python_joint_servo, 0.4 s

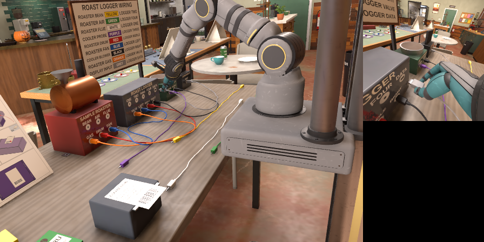R joints 12 51 -13 87 95 -16 -16, 606 -274 98, 57 1 -82, 1 -100 0, 7, tips 13 26 104, 13 51 105, 6 38 53. Torso joints 583. Base. Camera -60 822 448, 44 -82 -37, -89 -45 -8
arm.servo_j([0.209, 0.883, -0.229, 1.517, 1.653, -0.276, -0.283])
arm.gripper.move(0.007)
arm.move_thumb(0.013, 0.026, 0.104)
arm.move_index(0.013, 0.051, 0.105)
arm.move_middle(0.006, 0.038, 0.053)
torso.move(0.583)
base.move(0.000, 0.000, 0.000)

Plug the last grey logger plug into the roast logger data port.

arm.servo_j([0.209, 0.885, -0.229, 1.515, 1.653, -0.278, -0.282])
arm.gripper.move(0.000)
arm.move_thumb(0.013, 0.031, 0.103)
arm.move_index(0.014, 0.046, 0.104)
arm.move_middle(0.006, 0.038, 0.054)
